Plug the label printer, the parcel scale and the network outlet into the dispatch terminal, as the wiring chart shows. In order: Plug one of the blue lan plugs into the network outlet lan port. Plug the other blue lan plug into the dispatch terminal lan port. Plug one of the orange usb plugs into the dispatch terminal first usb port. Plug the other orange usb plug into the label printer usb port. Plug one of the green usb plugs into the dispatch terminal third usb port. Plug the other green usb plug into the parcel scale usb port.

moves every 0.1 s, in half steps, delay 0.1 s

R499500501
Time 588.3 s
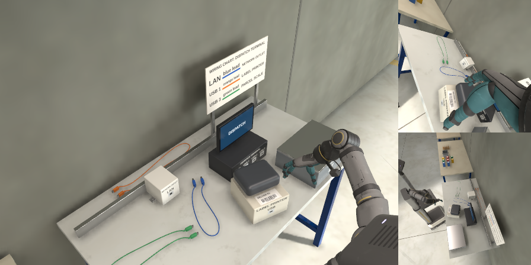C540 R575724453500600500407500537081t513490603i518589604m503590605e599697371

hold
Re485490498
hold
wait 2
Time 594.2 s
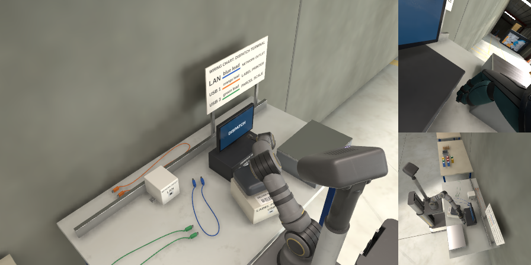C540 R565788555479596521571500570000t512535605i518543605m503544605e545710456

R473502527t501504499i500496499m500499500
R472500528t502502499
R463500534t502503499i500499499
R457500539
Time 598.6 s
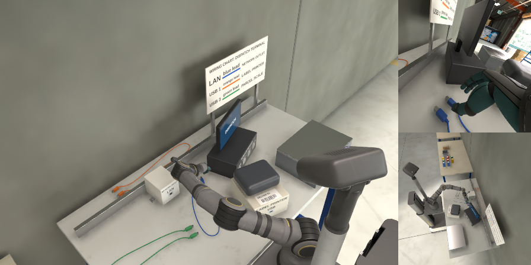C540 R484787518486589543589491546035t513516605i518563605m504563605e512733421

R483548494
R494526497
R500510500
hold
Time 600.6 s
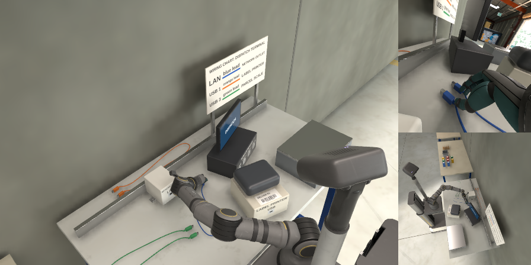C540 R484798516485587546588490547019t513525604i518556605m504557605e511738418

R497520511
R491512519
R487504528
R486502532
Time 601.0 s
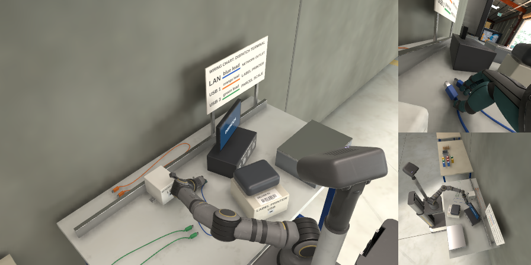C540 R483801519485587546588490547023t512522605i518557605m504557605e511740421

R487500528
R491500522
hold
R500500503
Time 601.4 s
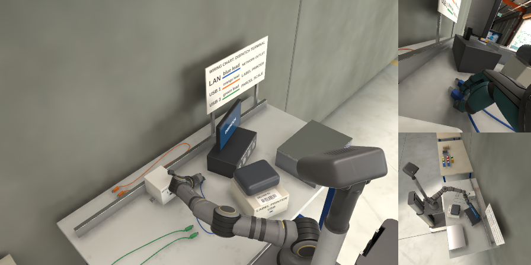C540 R481801522485587546588490547023t512522605i518557605m504557605e511742425

hold
hold
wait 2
R500500500t500506500i500496500m500495500
R500502500500502500500
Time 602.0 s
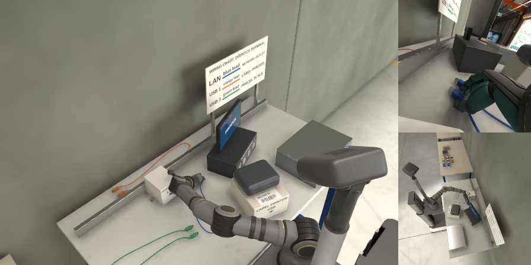C540 R481801522485587546588490547023t512522605i518557605m504557605e511742425

Rt500506500i500496500m500495500
Rt500505500i500496500m500495500
Rt500505500i500495500m500495500
Rt500499500i500501500m500495500
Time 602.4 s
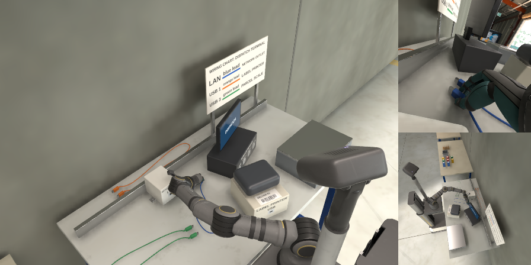C540 R481802522485587547588490546012t513528605i518553605m504551605e511743425

R500500500t500502499i500498499m500499499
Rt501511496i500494498m500498498
Rt502519494i499489497m500496498
Rt502522491i499487495m500493497
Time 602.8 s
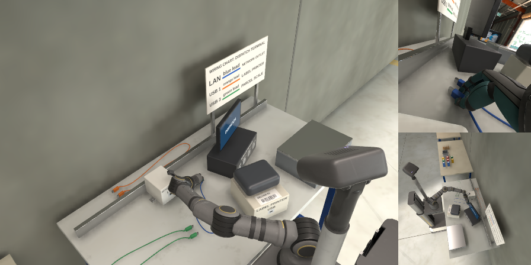C540 R481802522485587547588490546009t513529604i518552605m504550605e511743425

Rt502520492i499487495
hold
R501496501
R500474500496500504500
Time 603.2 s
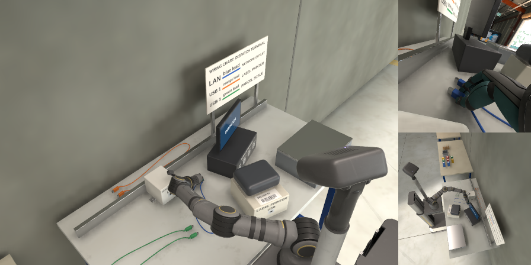C540 R481801522485587547588490546008t512530604i517551605m504550605e511743425

R500452497491498511500
R498440491479498525500t502514495i500491497m500494497
R496444484470498535500
R495460477460498545500i500490497
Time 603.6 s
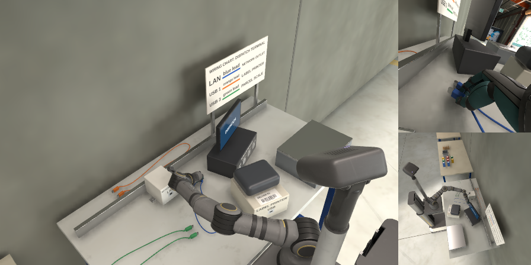C540 R480796521481588543588496547008t512530604i518551605m504550605e512737425

R493474471455498552500t502517494i499489496m500493497
R492480467454496556500t502519493i499488496
R490482463454496559500t502520492i499487495
R492482459455496560500
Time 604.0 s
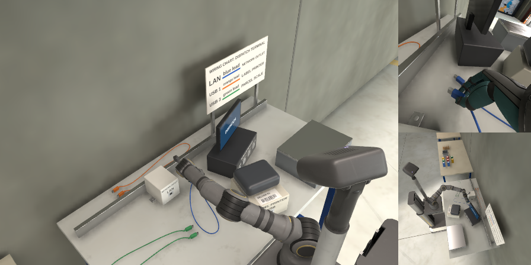C540 R479791516458588523585529545008t512530604i518551605m503549605e518722428

R494486454458496560500m501492497
R492490450459496562500
R490496447460498563500
R485500446462498565500
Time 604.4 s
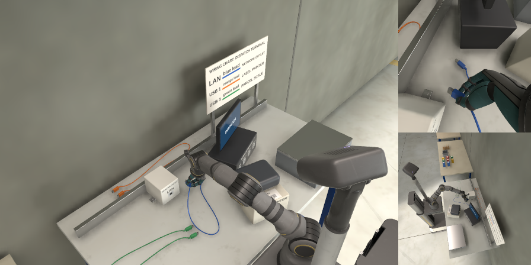C540 R476789508428570501566567534008t512530604i518551605m504550606e530707434

R483504443463500563500
R480504437467502565500e554472532
R482506433470506562500
R479510438475508558500
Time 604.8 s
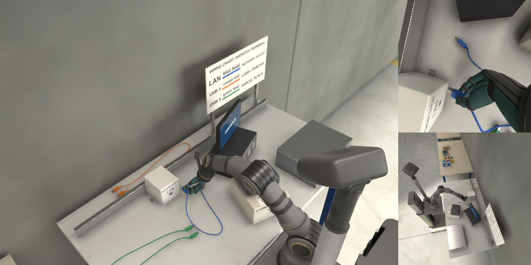C540 R472788498409540490538591519008t512530604i518551605m504550606e539702439

R477516451479510551500
R471526477484508539500
R469532501490506528500
R475526512494504517500
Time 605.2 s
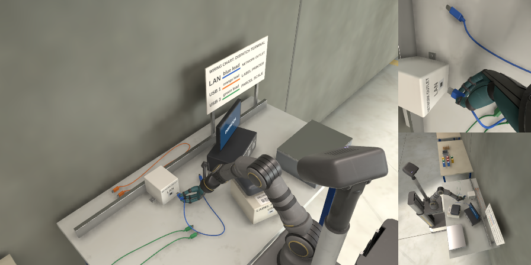C540 R469789491402516491515599508008t512530604i518551605m504550606e542702442

Rt503513495i499491497m500494497
R496506504
hold
Rt502514495
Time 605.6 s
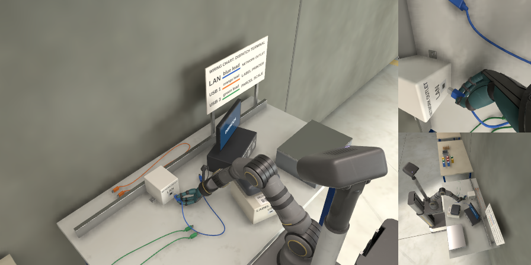C540 R465792492401509493508600505008t512530604i517551605m503549605e540706446

hold
hold
R497504506504500502500
R492506510506500503500
R490510512508500506500
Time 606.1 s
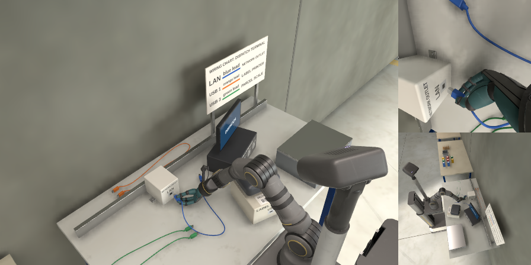C540 R465793492401508493507600506008t513529604i517551605m503549605e540706446

R488512514508498506500
R490510512
R492508510504500504500
R495498507
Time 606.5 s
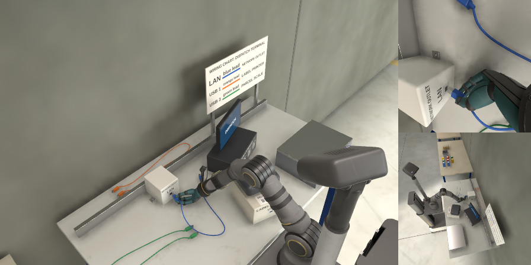C540 R463795494400505492505599510008t513529604i517551605m503549605e538709448

R497494506
R498498504
R497506503
R497502503
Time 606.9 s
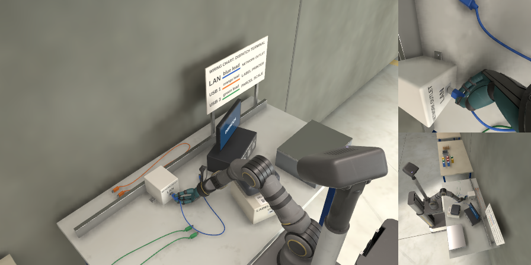C540 R463794495400505493504599510008t513529604i517551605m503549605e538709448

R497494503
R498496504
R499504501
R496502501
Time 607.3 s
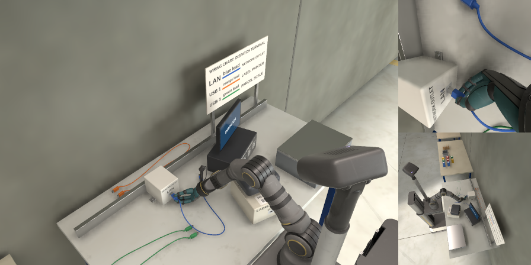C540 R462794495400505493504599510008t513529604i517551605m503549605e538709448

R493496498500498500500
R492494500500494500500
R493498501500490500500
R498502507500480500500
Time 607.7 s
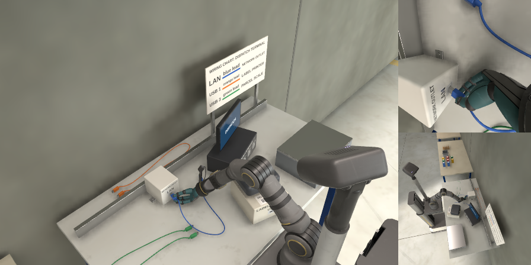C540 R461794495400505491504599510008t513529604i517551605m503549605e538709448

R501500513499472499500t501516494i500489496m500494497
R505498520497464497500t501518493i500488495m500493497
R506498522494464497500t501520493i500487495
R504498516493478495500
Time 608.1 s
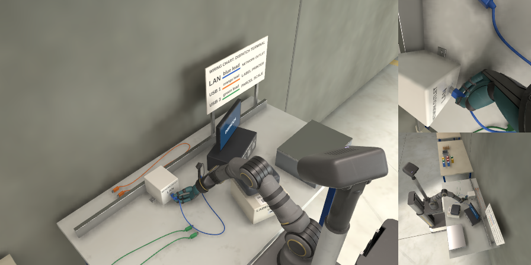C540 R462794496403506474503599510008t512530604i518551605m503549605e537714452

R502498509496492496500
R498498504497502497500t503519492
hold
hold
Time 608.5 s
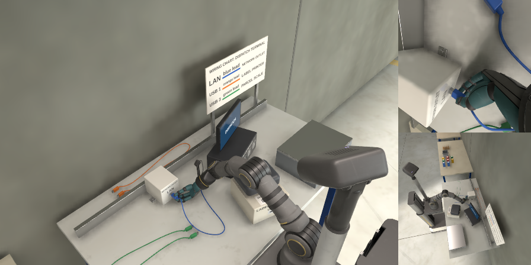C540 R462794497405507471505600507008t512530604i518551605m503549605e537715453

hold
R497498506496500496500t504523490i499484494m501491496
R495498507491500490500t506535480i498476488m501486493
R492498510486500485500t507538477i498474486m501485492
R488498511485502484500t507538476m502484491
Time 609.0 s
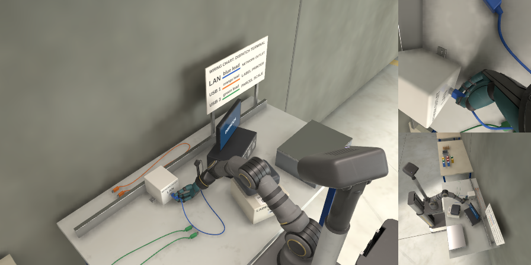C540 R462794497405508471507600506007t511530604i518550605m502549605e536716453

R487496512484504482500i498474486
R485494514485508484500t509539476
R484494512486510485500
R483494511491512490500
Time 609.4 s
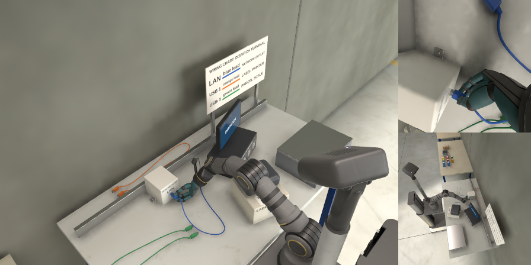C540 R461794498405515471517598496006t509532604i518550605m503551605e534718453

R482494513t510538476m502484492
R484494512497506497500
R487494515500502500500
R488494514501498501500
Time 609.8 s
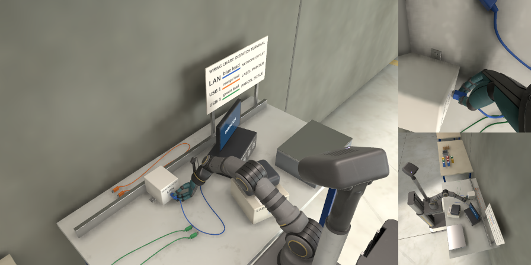C540 R461794498405518474521597491005t507534603i518551605m509553606e533718453

hold
hold
hold
hold
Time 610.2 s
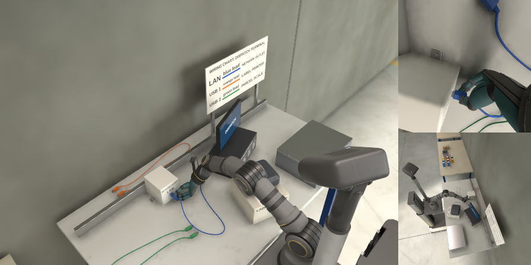C540 R460794498405518473521597491005t506534603i518551605m509553606e533719453

R497498506511496512500t510530482i498477488m495484492
R504500499519492521500t510527486i498479491m495485494
R506498495520492519500t509524488i499481492m497486494
R504494496515496513500t508522489i498483492
Rt506521490i496484493m500487495
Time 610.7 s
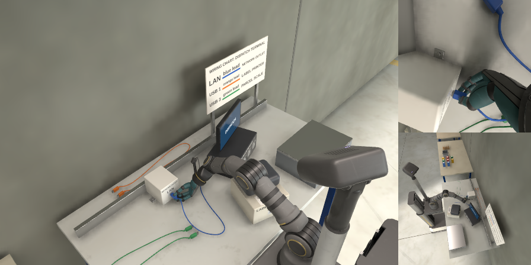C540 R461795498405513471514599498006t509533603i523551606m505553607e535717453

R500490500t504520491m499488495
Rt504519492i498484494m499489496
Rt503519492
hold
